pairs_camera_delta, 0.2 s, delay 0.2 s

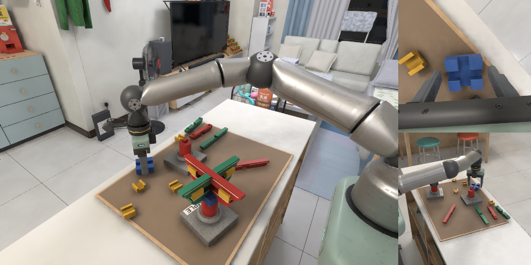R -181 98 729, -2 85 53, -26 -51 82, 75. Camera 1283, 1 -85 -53

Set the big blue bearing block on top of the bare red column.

position x=-1 y=+12 z=+7 rotation rx=+0.0 ry=+0.0 rz=+0.0
